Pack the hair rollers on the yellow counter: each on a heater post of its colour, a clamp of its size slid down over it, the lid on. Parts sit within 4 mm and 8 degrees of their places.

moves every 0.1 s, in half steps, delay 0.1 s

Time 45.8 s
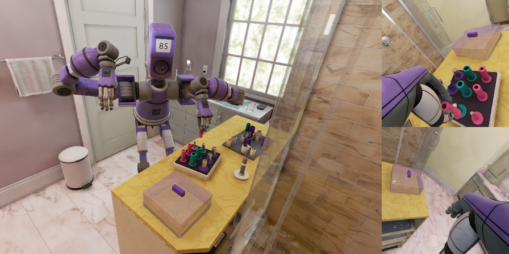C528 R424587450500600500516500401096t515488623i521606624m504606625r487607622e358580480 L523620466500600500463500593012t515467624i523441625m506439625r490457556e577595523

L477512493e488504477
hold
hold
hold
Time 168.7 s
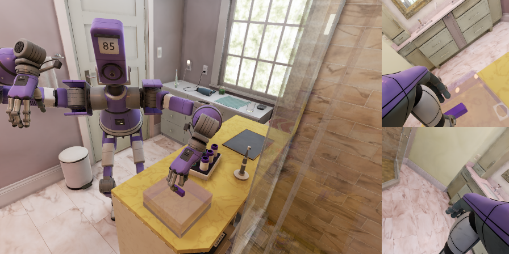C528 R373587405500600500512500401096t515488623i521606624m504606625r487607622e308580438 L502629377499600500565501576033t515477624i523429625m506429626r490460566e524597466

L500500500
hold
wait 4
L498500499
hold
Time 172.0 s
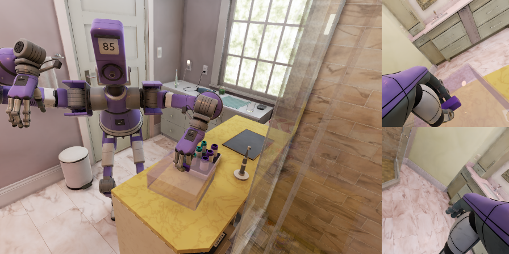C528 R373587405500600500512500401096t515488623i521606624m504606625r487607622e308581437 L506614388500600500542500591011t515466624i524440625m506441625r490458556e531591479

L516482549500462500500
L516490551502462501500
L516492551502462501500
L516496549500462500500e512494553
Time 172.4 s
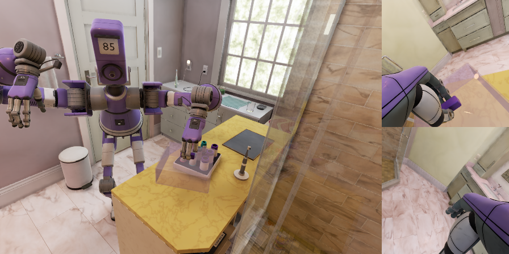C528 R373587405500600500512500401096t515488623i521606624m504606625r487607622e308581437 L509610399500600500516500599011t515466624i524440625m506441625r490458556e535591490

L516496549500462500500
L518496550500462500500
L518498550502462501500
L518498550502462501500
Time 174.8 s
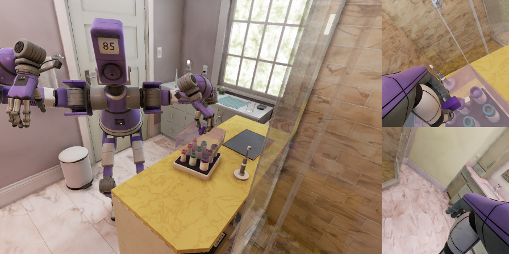C528 R373587405500600500512500401096t515488623i521606624m504606625r487607622e308580438 L525611445500600500411500546011t515466624i524440625m506440625r490457556e538594517

L497544497
L498550499
L499556502
L499552502
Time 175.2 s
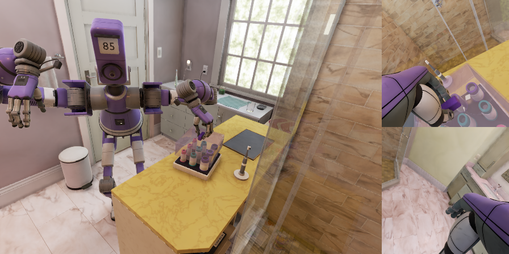C528 R373587405500600500512500401096t515488623i521606624m504606625r487607622e308580437 L525621445500600500411500545011t515466624i523440625m506441625r490457556e537597519

L500540500
L500530500
L500518500
L500516500
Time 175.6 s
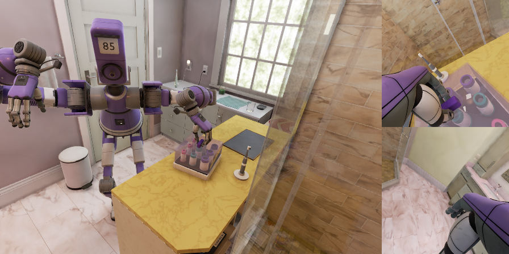C528 R373587405500600500512500401096t515488623i521606624m504606625r487607622e308580438 L525629445500600500411500545011t515466624i523441625m506441625r490457556e537598522

L500508500
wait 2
Lt501492498i500504499m500504499
Lt500499500i500500501m500501500
Lt500501500i500499500m500499500
Lt500501500i500498500m500498500
Lt500502500i500498500m500498500
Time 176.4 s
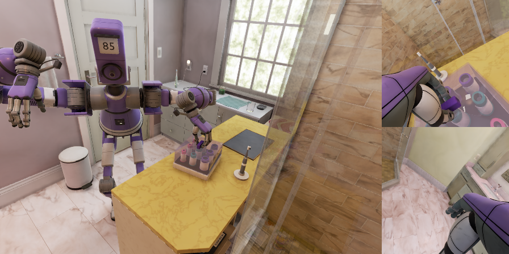C528 R373587405500600500512500401096t515488623i521606624m504606625r487607622e308580438 L525630445501600500411501545014t515468624i523440625m506440625r490457556e537598522

L499502502t500503500i500497500m500497500
L500490500t500510500i500491500m500491500r500502504
L500474500t500512500m500491500r500501505
L500454500t500508500r500501505
L500440500t500502500r500501505
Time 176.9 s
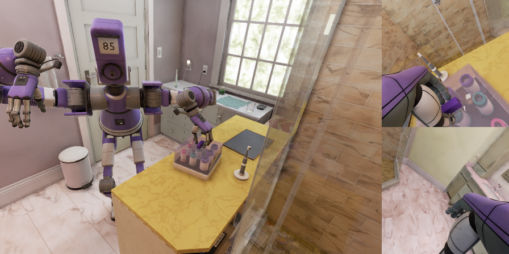C528 R373587405500600500512500401096t515488623i521606624m504606625r487607622e308580438 L525627445500600500411500545033t515478624i523430625m506430625r490458560e537597520

L500438500i501499500r500501505
L500440500r500501504
L500450500e499484483
L500464500e499486492
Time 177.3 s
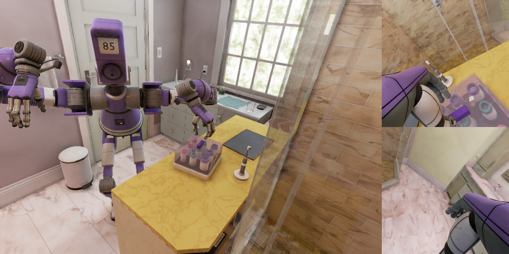C528 R373587405500600500512500401096t515488623i521606624m504606625r487607622e308580438 L525614445500600500411500545035t515478624i524429625m506429625r490460565e538594516

L500480500
hold
hold
hold
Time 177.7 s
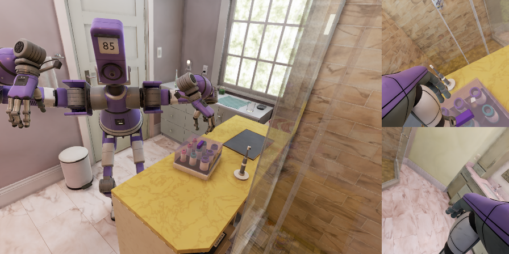C528 R373587405500600500512500401096t515488623i521606624m504606625r487607622e308580438 L525610445500600500411500545035t515478624i524429625m506429625r490460566e538593515

hold
L507496517500504500500
L514490536500508500500
L523482559499510502500
L528478572500512500500
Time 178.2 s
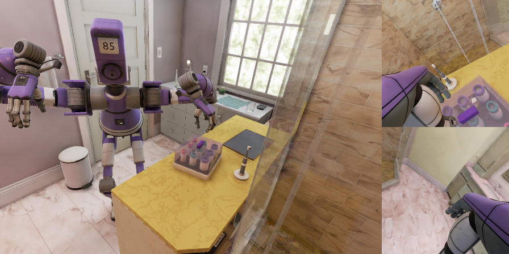C528 R373587405500600500512500401096t515488623i521606624m504606625r487607622e308580438 L528609452500600500413500549035t515478624i524429625m506429625r490460566e537596523

L530476579500514500500e479524585
Re499496504 L531476580500514500500e473518588
L530476579500514500500e465508589
L529478576502514501500e462504583
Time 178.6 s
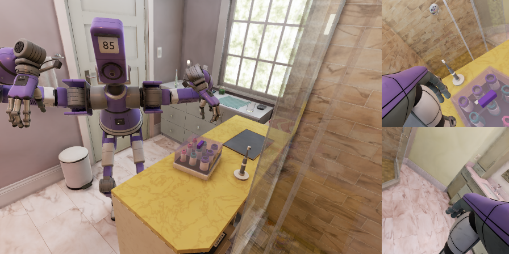C528 R373587405500600500512500401096t515488623i521606624m504606625r487607622e307580438 L534604468500600500418500558035t515478624i524429625m506429625r490460566e532599541

L523480562500512500500e466504566
L517486544500508500500e472496547
L509494521
hold
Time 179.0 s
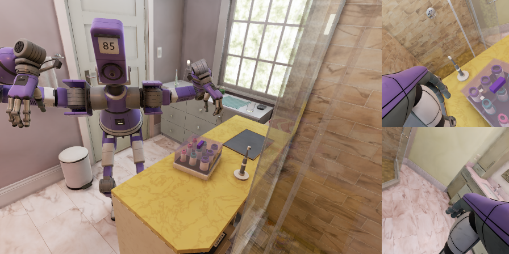C528 R373587405500600500512500401096t515488623i521606624m504606625r487607622e307580438 L538601478500600500422500563035t515478624i524429625m506429625r490460566e526599552

L500500500
hold
hold
hold
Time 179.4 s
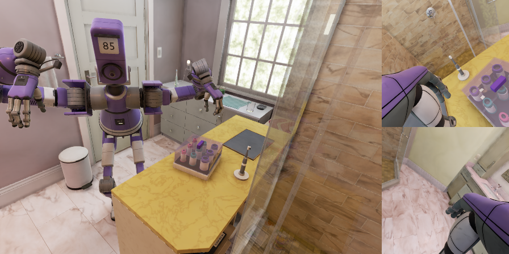C528 R373587405500600500512500401096t515488623i521606624m504606625r487607622e307580438 L538601478500600500422500563035t515478624i524429625m506429625r490460566e526599552

hold
hold
hold
hold
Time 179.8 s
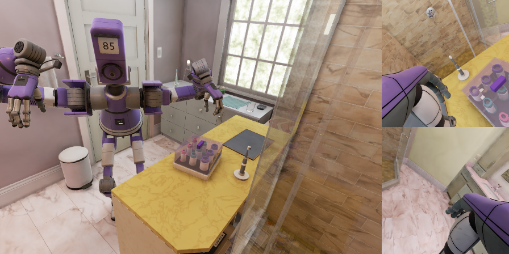C528 R373587405500600500512500401096t515488623i521606624m504606625r487607622e307580438 L538601478500600500422500563035t515478624i524429625m506429625r490460566e526599552

done
